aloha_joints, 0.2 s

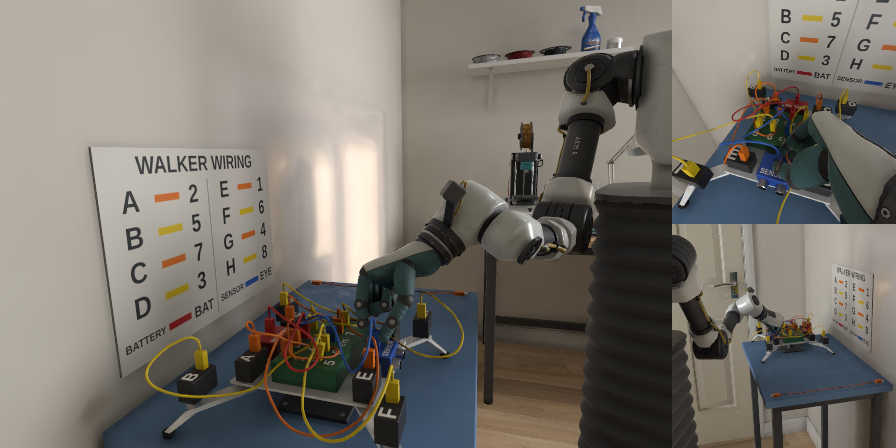R joints 28 2 75 -29 -61 87, 640 -315 95, 55 16 -82, 33 -94 4, 0, tips 16 38 124, 16 59 126, 6 45 63, -10 43 56, -22 42 51. Torso joints 369. Base. Camera 1045 -26 324, -74 -65 -16, -65 76 -4
[0.493, 0.033, 1.314, -0.498, -1.058, 1.513, 0.00, 0.016, 0.038, 0.124, 0.016, 0.059, 0.126, 0.006, 0.045, 0.063, -0.010, 0.043, 0.056, -0.022, 0.042, 0.051, 0.369, 0.000, 0.000, 0.000]

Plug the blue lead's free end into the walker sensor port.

[0.492, 0.032, 1.295, -0.498, -1.053, 1.517, 0.00, 0.019, 0.071, 0.107, 0.022, 0.026, 0.108, 0.006, 0.045, 0.063, -0.010, 0.043, 0.056, -0.021, 0.041, 0.052, 0.369, 0.000, 0.000, 0.000]
